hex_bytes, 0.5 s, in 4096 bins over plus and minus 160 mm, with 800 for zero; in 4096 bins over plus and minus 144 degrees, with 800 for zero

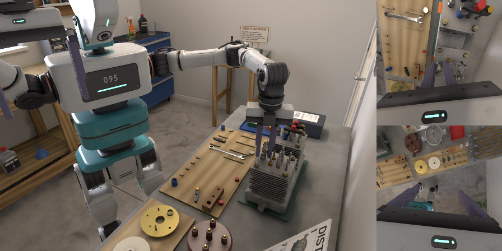R -289 192 448, 0 100 0, -84 0 -55, 128. L 221 480 637, 0 100 0, 97 0 -24, 24. Base. Camera 652, -2 50 87, 100 5 0

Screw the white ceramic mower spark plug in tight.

8008008008008008000007F77FE7FF7FF804490CFD800800800
